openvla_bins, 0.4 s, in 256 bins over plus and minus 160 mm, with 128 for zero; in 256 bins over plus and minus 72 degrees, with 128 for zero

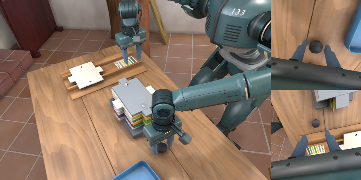R -12 -130 912, 5 73 68, -88 36 -32, 48. L 88 188 733, 7 73 68, -88 37 -31, 48. Base. Camera 671, -7 -73 -68

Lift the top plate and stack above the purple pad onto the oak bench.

128 128 128 128 128 128 112 123 82 86 128 128 128 111 128 128 128
